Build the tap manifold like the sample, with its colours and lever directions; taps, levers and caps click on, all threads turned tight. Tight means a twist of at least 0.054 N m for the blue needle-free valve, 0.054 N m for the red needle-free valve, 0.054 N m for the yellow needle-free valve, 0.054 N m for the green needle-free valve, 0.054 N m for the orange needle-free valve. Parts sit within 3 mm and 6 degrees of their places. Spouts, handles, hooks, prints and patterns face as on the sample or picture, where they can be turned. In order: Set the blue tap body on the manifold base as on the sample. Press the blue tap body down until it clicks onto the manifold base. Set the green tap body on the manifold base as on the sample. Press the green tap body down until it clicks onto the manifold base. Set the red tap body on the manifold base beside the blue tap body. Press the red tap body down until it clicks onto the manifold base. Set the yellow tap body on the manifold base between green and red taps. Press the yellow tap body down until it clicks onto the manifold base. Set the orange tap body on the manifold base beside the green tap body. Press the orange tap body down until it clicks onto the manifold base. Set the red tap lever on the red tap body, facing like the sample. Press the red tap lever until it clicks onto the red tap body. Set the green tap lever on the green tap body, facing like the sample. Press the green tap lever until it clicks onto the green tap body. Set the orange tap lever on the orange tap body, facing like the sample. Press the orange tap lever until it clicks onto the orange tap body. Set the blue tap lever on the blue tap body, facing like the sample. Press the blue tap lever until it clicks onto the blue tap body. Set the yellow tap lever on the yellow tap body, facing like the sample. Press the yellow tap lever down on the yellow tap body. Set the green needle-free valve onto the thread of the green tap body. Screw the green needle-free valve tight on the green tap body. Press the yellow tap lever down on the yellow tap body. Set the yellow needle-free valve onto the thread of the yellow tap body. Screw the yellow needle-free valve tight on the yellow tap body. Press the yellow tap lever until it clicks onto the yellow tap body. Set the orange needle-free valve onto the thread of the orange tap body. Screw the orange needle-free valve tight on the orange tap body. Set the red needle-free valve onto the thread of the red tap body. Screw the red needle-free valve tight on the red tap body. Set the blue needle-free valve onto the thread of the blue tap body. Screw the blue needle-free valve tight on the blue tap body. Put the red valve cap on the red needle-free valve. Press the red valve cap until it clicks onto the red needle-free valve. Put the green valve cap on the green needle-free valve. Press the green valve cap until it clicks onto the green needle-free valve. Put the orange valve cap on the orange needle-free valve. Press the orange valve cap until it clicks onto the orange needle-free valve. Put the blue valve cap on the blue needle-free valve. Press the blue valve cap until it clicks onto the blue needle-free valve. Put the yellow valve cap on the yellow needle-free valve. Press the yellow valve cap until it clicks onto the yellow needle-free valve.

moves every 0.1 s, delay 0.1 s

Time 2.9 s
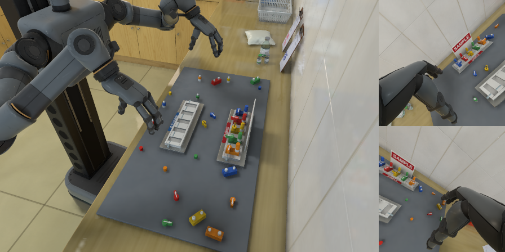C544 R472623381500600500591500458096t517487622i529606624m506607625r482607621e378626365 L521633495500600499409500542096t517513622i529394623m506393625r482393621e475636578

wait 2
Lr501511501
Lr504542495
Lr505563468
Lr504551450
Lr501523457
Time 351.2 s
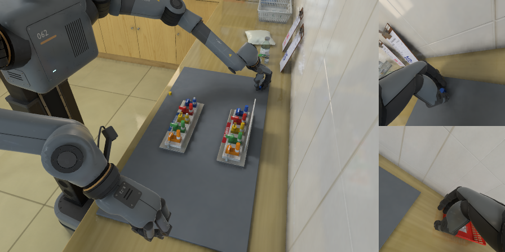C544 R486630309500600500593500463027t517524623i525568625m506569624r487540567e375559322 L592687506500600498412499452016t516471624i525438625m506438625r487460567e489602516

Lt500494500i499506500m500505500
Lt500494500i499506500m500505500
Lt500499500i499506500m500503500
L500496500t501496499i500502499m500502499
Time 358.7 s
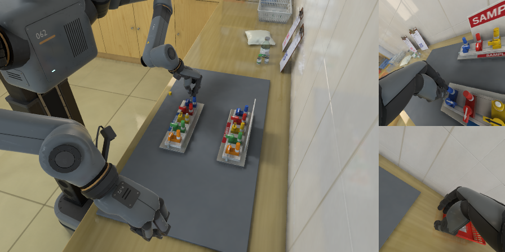C544 R486630309501600500593499463027t517524623i525568625m506569624r487540567e375559322 L510667468503600499413503451000t516460623i524449625m506449624r487459561e477586540

Lt500497499
L496516502r500500501
hold
L496514502
L497510502
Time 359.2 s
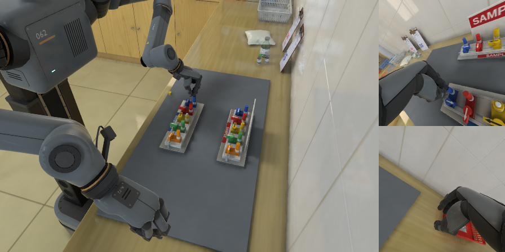C544 R485630309501600500593499463027t517524623i525568625m506569624r487540567e375559322 L510667468504600499413503451000t516460624i524449625m506449624r487458561e477586540

L499504502501503504500t501498499i500499500m500499500
L501496502501507503500t500505499i501490501m500492500r500501502
R501499501 L503492505500517502500t500513500i501490499m500485500r500501504
R500499501 L504492508499530501500t500515501i502484500m500484501r500501505
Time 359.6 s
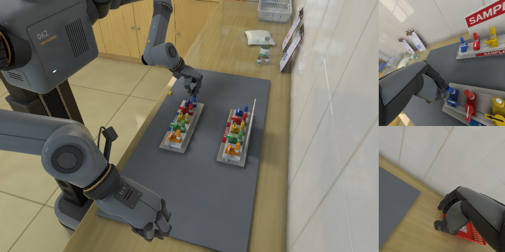C544 R486631309500600500593500463027t517524623i525568625m506569624r487540567e375559322 L510666468501600500409500458001t516462623i524444625m506445624r487459562e476585541

L500498513500538500500
L497502515500543500500i501493500m500495500
L494506517499545500500
L490509519499545500500
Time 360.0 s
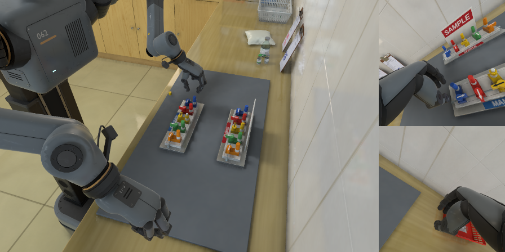C544 R486630310500600500593499463027t517524623i525568625m506569624r487540567e375559322 L510666474500600500401500514027t516475624i525431625m506431625r487460567e463574551

L486511520499543500500
L482512521499540500500
L482511520500535500500
L488508515500523500500
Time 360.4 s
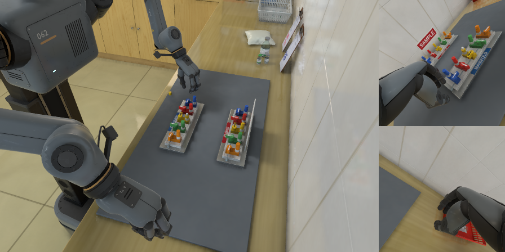C544 R486630310500600500593500463027t517524623i525568625m506569624r487540567e375559322 L504671482501600500427501569027t516475624i526431625m506431624r487460567e451565556

R500500499 L493505508500512501500
L494503504500507501500e497502502
L494503504499506501500e496503503
L495502503499505501500e494502504
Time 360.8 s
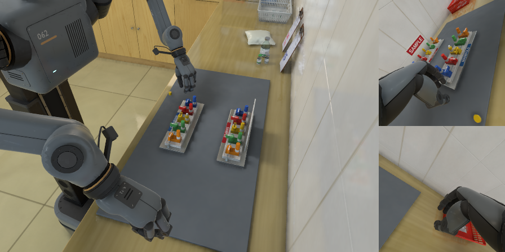C544 R486631309500600500593500463027t517524623i525568625m506569624r487540567e375559322 L501672485501600500442501581027t516475624i526431625m506431624r487460567e449564557

L494503503499506500500e495504503
L494504503500506500500
L495503504500506500500
L496503504500506500500
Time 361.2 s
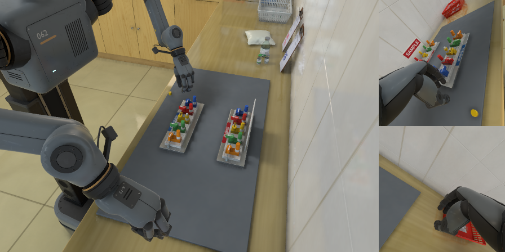C544 R486630309500600500593499463027t517524623i525568625m506569624r487540567e375559322 L499673487501600500449501586027t516475624i526431625m506431624r487460567e447565558

L496502504500505500500
L496502504500505500500
L496502504500505500500
L496501503500506500500
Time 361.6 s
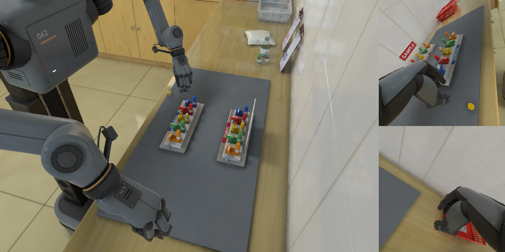C544 R486630309500600500593499463027t517524623i525568625m506569624r487540567e375559322 L497674488501600500456501590027t516475624i526431625m506431624r487460567e446565558

L496502504500506500500
L496502504500506500500
L492503507500509500500
L480508516500522500500e500496498
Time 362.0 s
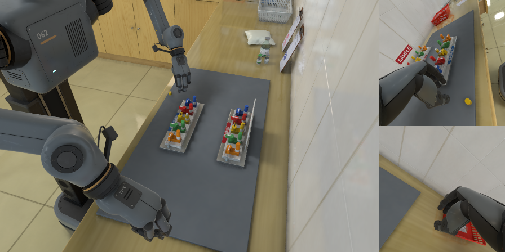C544 R486630309500600500593500463027t517524623i525568625m506569624r487540567e375559322 L495675490501600500465501594027t516475624i526431625m506431624r487460567e445565558

L472512523500530500500e503495498
L476510519500525500500
L486506511500515500500
L494503505501507501500
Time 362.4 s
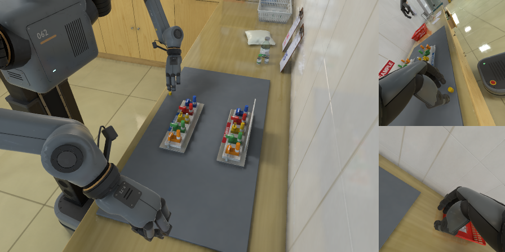C544 R486630309500600500593499463027t517524623i525568625m506569624r487540567e375559322 L486679498502600499500501600027t516475624i526431625m506431624r487460567e445564558

hold
hold
hold
L500502499
L499504497
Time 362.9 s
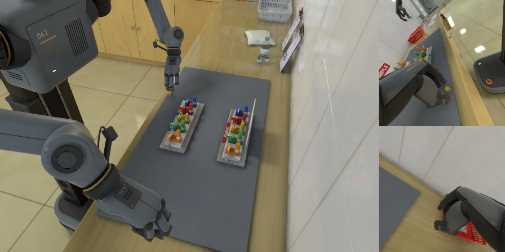C544 R486630309500600500593500463027t517524623i525568625m506569624r487540567e375559322 L485680498501600500503500600027t516475624i526431625m506431624r487460567e446564558

L499507495
L499509494
L499511496499500499500
L499511499t501495500i500503500m500502500
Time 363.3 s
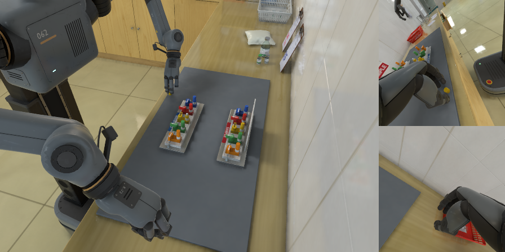C544 R486630309500600500593500463027t517524623i525568625m506569624r487540567e375559322 L484682497501600500503500600027t516475624i526431625m506431624r487460567e449565557

L499508501500500500500t501493500i500505500m500505500
L500505501
Lt500494500i500505500m500505500
Lt500495500i500505500m500505500
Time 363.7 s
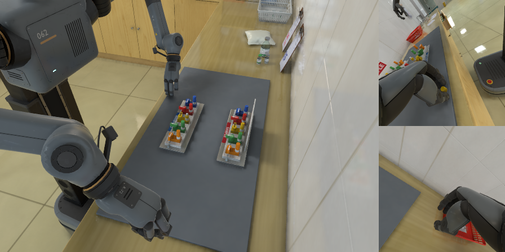C544 R486630309500600500593499463027t517524623i525568625m506569624r487540567e375559322 L484686496501600499503500600018t517470624i525435625m506435624r487460567e452566556

Lt500495500i500505500m500505500
Lt500495500i500505500m500505500
Li499505500m500505500
L500497499t500498499i500501500m500501500
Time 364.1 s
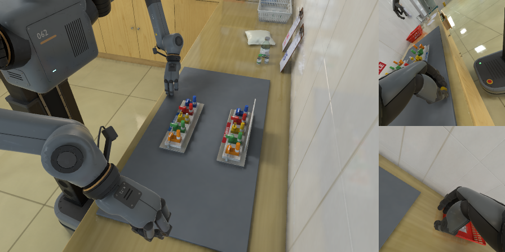C544 R486630309500600500593500463027t517524623i525568625m506569624r487540567e375559322 L484686496501600500503500600008t517465624i525440625m506441625r487460567e452566556

L501492498500498500500t500494498i500503499m500501499r500500499
L504485492500493500500t501489496i500504498m500503498r500500497
L507480484500487500500t501487496i500506498m500505498
L512478472500478500500m500505498r500500497
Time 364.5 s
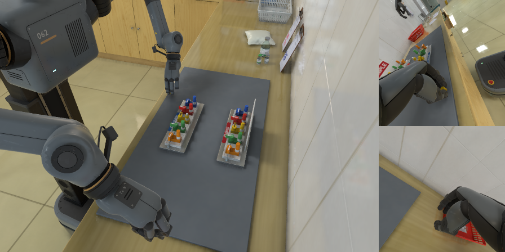C544 R486630309500600500593500463027t517524623i525568625m506569624r487540567e375559322 L485683495501600500498500600006t517464624i525441625m506441625r487460566e450565557

L516479463499471500500t501489497i499507498r500500497
L517481458500473500500t502490497r500500497
L517483457500479500500r500500497
L517483455500488500500
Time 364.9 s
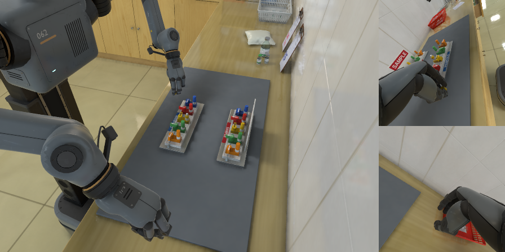C544 R486630309500600500593499463027t517524623i525568625m506569624r487540567e375559322 L491674481501600499463501593005t517463624i525441625m506442625r487460562e449565557

L516484454r500499497e527510490
L514488454500499500500e531513485
L513491453
L514491453r500499498
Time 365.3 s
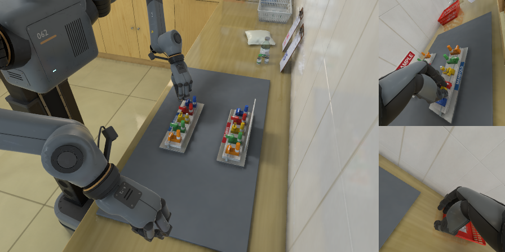C544 R486630309500600500593499463027t517524623i525568625m506569624r487540567e375559322 L497668461500600499452500588005t517463624i525441625m506442625r487459558e461569552

R500500500 L511495458
L507497469
R500500501 L504498483
L501499493
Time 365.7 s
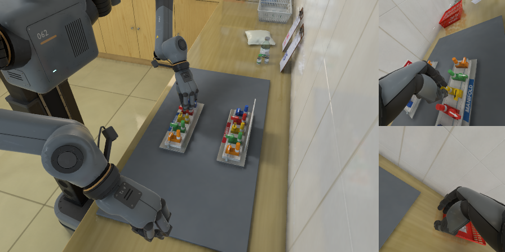C544 R486631309500600500593500463027t517524623i525568625m506569624r487540567e375559322 L502665443500600499452501588005t517463624i525441625m506442625r487458556e474573542

hold
hold
hold
L501502500
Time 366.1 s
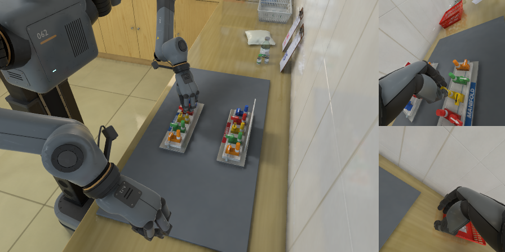C544 R486630310500600500593499463027t517524623i525568625m506569624r487540567e375559322 L502665441500600499452501588005t517463624i525441625m506442625r487458556e476573541

R499500499 L502505499
L501506499
L501507500
L501507500
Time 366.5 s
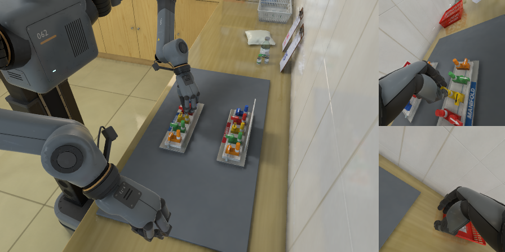C544 R486630309500600500593499463027t517524623i525568625m506569624r487540567e375559322 L503667441500600499452501588005t517463624i525441625m506442625r487458556e476574540

L500506500
L499505500
L499503500
L500502500
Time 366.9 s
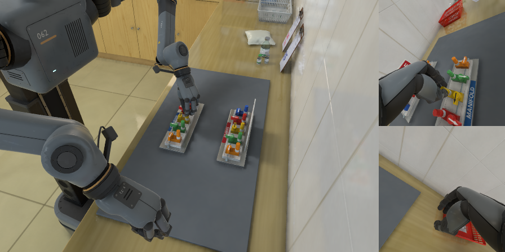C544 R486630309500600500593500463027t517524623i525568625m506569624r487540567e375559322 L503670441500600499452501588005t517463624i525441625m506442625r487458556e477576540

hold
hold
Lt501492498i500505498m500504498r500499500
Lt500497499i500502499m500501499r500499500
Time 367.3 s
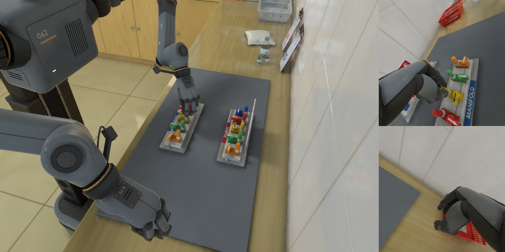C544 R486630309500600500593499463027t517524623i525568625m506569624r487540567e375559322 L503670441500600499452501588004t517463624i525441625m506442624r487458556e477577540

Lt500501500i500499500m500499500r500501500
Li500498500m500498500r500501500
Lt500501500i500498500m500498500
Lt500502500i500497500m500497500
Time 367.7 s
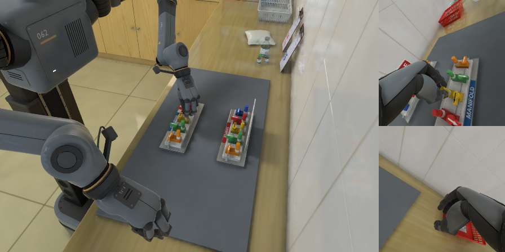C544 R486630309500600500593500463027t517524623i525568625m506569624r487540567e375559322 L503670441500600499452501588008t517465624i525440625m506441624r487458556e477577540

Lt500503499i500497500m500497500
Li500498500m500497500
L500499500t500502500i500499500m500500501r500501504
L500497500i500501500m500501500r500502506
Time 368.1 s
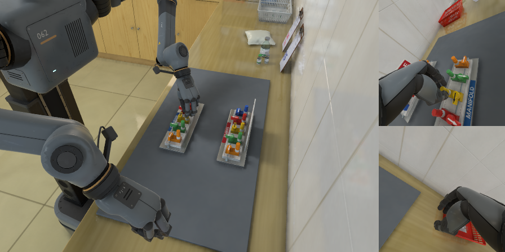C544 R486630309500600500593500463027t517524623i525568625m506569624r487540567e375559322 L503670441500600499452501588013t517467623i525437625m506437624r487458556e477577540

L500494501r500501508
R501500501 L501492502
L502491502i500501500r500500504
L503493502500499500500
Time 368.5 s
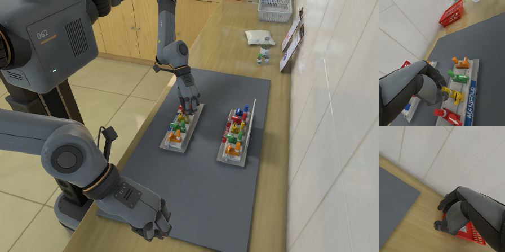C544 R486630309500600500593500463027t517524623i525568625m506569624r487540567e375559322 L504668441500600499452501588014t517468624i525437625m506438624r487460564e476575540

L504496503501498500500
L503498502r500500501
R499500500
hold
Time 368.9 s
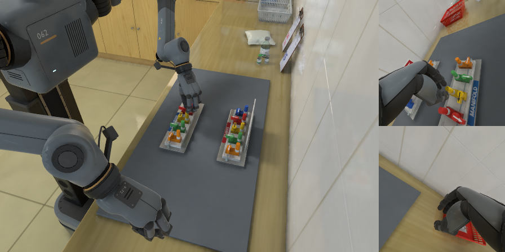C544 R486630309500600500593500463027t517524623i525568625m506569624r487540567e375559322 L505666442500600500451501587013t517468624i525438625m506438624r487460566e476573541

Lt500497500i500504500m500502500
Lt500494500i499506500m500504500
Li499506500m500504501
Lt500494499i499507499m500505500
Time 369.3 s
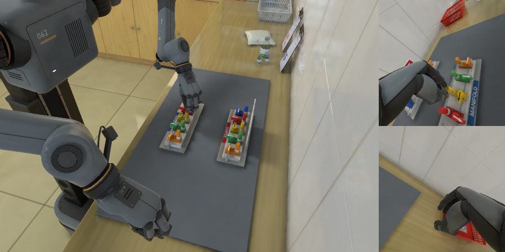C544 R486631309500600500593500463027t517524623i525568625m506569624r487540567e375559322 L505666442500600500451501587006t517465624i524442625m506441624r487460567e476573541

Lt500495500m500505500
Lt500495500i500504500m500506500
Lt500499500i500501500m500501500
L500502500t501494498i500505499m500503499r500500499
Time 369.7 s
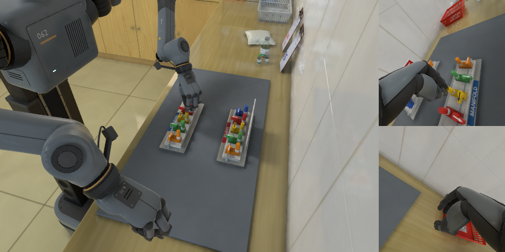C544 R486631309500600500593500463027t517524623i525568625m506569624r487540567e375559322 L505666442500600500451501587000t516460624i524447625m506447625r487460567e476573541

L500504500t501490497i500506498m500505498r500500497
L501506501t501492497i500505498m500504498
L501507502t501496499i500503499m500501500r500500497
L501510504t501497499i500502499r500500497
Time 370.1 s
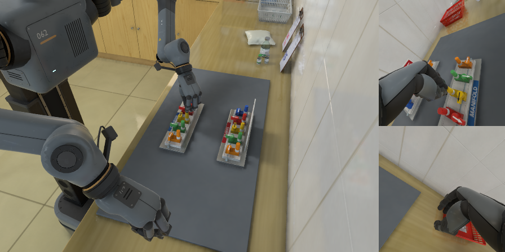C544 R486630309501600500593499463027t517524623i525568625m506569624r487540567e375559322 L505667442501600499451501587000t516459623i524449625m506449624r487460564e476574540

R501500500 L501513505t501496499
L501515506r500499498
R503500501 L501516507i500501500
Lt501496498m500501499r500499500
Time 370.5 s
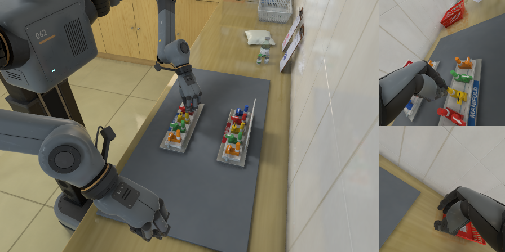C544 R485630309501600500593499463027t517524623i525568625m506569624r487540567e375559322 L505667442501600498452503587000t516460624i524450624m506449624r487459561e476575541

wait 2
Li500499500
Lt501496499
L501512506
L501507506i500499500
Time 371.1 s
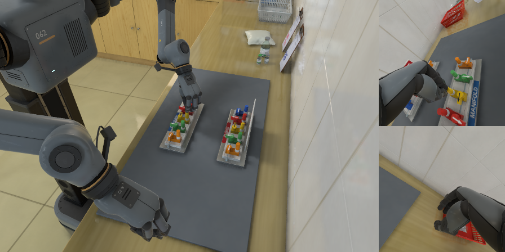C544 R486630309501600500593499463027t517524623i525568625m506569624r487540567e375559322 L505667442501600497451503587000t516460623i524450624m506449624r487459561e476575541

L502499507502500500500t500502500i501494501m500495501r500501501
L504490512t500512500i501486501m500487501r500501504
L508483522501502500500t500518500i502484501m500482501r500501505
R498499500 L512482533500503500500t500516500i501485500m500485500
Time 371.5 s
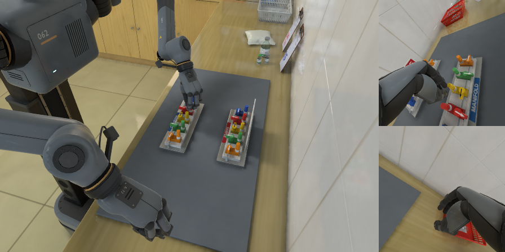C544 R487631310500600500593500464027t517524623i525568625m506569624r487540567e375559322 L507665446501600499452501588009t516466623i525440625m506441625r487460564e474573542

L515487542500504500500t500509500r500500502
L518492547500504500500
L520496549500503500500i500499500
L520500549501503500500t501499500i500501499
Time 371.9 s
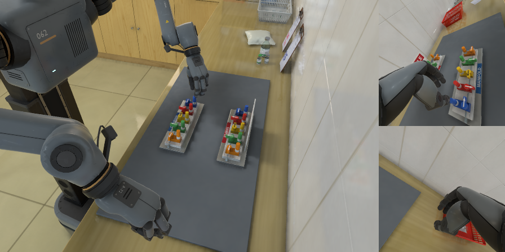C544 R486630310500600500593499464027t517524623i525568625m506569624r487540567e375559322 L513660465501600499457501590032t516478623i526428625m506429624r487460567e463564550

L518503546501504501500
L516504542501504501500
L511504531501503500500
L506503519501502500500
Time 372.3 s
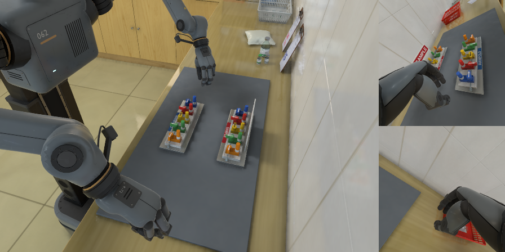C544 R486630309500600500593499463027t517524623i525568625m506569624r487540567e375559322 L521661484500600499461501592031t517477623i526430624m506429624r487460567e456563553

L503502509
hold
hold
hold
